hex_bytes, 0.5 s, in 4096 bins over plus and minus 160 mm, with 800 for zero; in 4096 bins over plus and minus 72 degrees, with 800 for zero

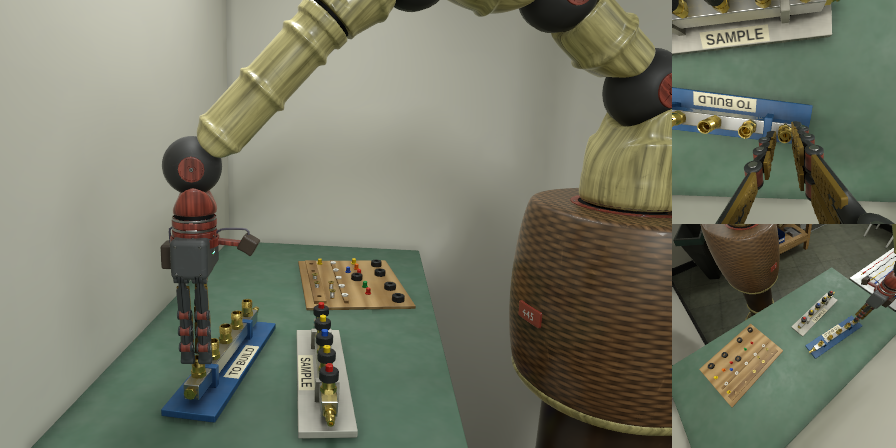R -197 396 793, 1 100 0, 1 0 -100, 23. Base. Camera 1333, 1 24 97, 100 -3 0

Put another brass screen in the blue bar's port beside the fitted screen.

9F63E3753800800800D38800800800
